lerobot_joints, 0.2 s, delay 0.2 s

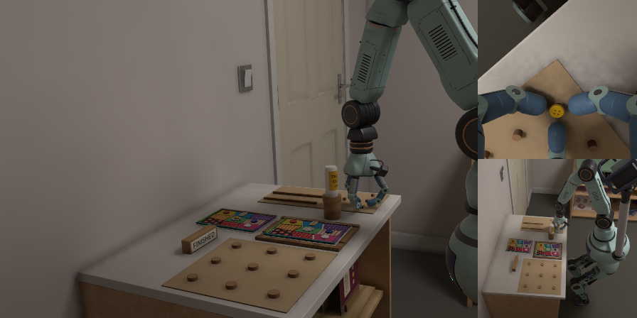R joints 23 11 139 13 20 -49, 259 -123 810, 0 0 -100, 97 25 0, 24, tips 0 -20 132, 17 10 133, -17 10 132. Torso joints 194. Base. Camera 51 1199 1253, 38 -90 -22, -93 -37 -7
{"j1.pos": 23.3, "j2.pos": 11.4, "j3.pos": 139.5, "j4.pos": 12.9, "j5.pos": 19.9, "j6.pos": -49.5, "grip.pos": 17, "thumb_x.pos": 0.0, "thumb_y.pos": -20.2, "thumb_z.pos": 132.2, "index_x.pos": 17.1, "index_y.pos": 10.0, "index_z.pos": 132.9, "middle_x.pos": -17.4, "middle_y.pos": 9.7, "middle_z.pos": 132.2, "t1.pos": 194.1, "forward.pos": 0.0, "left.pos": 0.0, "turn_left.pos": 0.0}

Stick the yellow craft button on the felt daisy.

{"j1.pos": 23.3, "j2.pos": 11.4, "j3.pos": 139.5, "j4.pos": 12.9, "j5.pos": 20.0, "j6.pos": -49.5, "grip.pos": 5, "thumb_x.pos": 0.0, "thumb_y.pos": -11.8, "thumb_z.pos": 133.0, "index_x.pos": 8.6, "index_y.pos": 4.9, "index_z.pos": 133.0, "middle_x.pos": -9.7, "middle_y.pos": 5.3, "middle_z.pos": 133.0, "t1.pos": 194.1, "forward.pos": 0.0, "left.pos": 0.2, "turn_left.pos": 0.0}
